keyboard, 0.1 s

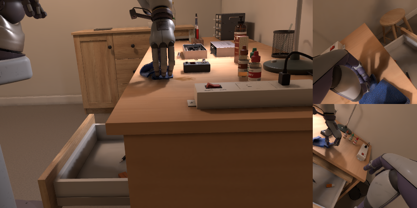R -298 -4 584, 14 99 -1, 98 -14 -12, 106, tips 16 -12 136, 28 115 137, 5 116 138, -18 116 134. L 1 171 797, 0 100 8, -3 -8 100, 0, tips 18 -48 132, 23 -60 135, 6 -63 135, -13 -64 134. Camera 942, -2 32 95, 100 5 0

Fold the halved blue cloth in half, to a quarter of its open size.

L> w1 z14 thumb -1 9 2 index 1 -7 1 middle 0 -5 1 ring 0 -4 0
